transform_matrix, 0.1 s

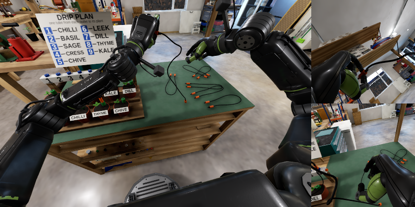R 514 -241 288, 32 63 -71, 90 -45 0, 19, tips 16 23 107, 17 71 108, 7 44 74, -10 40 66, -21 39 59. L 563 -120 379, 83 -48 -28, -15 29 -95, 2, tips 18 -34 106, 18 -57 108, 7 -45 63, -10 -43 56, -22 -41 51. Base. Camera 100 -19 492, 65 -14 -74, -21 -98 0
right matrix: 0.315 0.895 0.315 0.514 0.638 -0.446 0.628 -0.241 0.703 0.003 -0.711 0.288; gripper: 0.019; thumb: 0.016 0.023 0.107; index: 0.017 0.071 0.108; middle: 0.007 0.044 0.074; ring: -0.010 0.040 0.066; little: -0.021 0.039 0.059
left matrix: -0.530 -0.150 0.834 0.563 -0.830 0.290 -0.476 -0.120 -0.171 -0.945 -0.278 0.379; gripper: 0.002; thumb: 0.018 -0.034 0.106; index: 0.018 -0.057 0.108; middle: 0.007 -0.045 0.063; ring: -0.010 -0.043 0.056; little: -0.022 -0.041 0.051
base: 0.000 0.000 0.000

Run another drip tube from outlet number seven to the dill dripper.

right matrix: 0.254 0.934 0.253 0.503 0.661 -0.358 0.660 -0.238 0.707 0.000 -0.708 0.279; thumb: 0.017 0.022 0.107
left matrix: -0.526 -0.126 0.841 0.564 -0.838 0.248 -0.487 -0.117 -0.147 -0.961 -0.235 0.433; gripper: 0.000; thumb: 0.019 -0.041 0.103; index: 0.020 -0.050 0.103; little: -0.021 -0.041 0.051
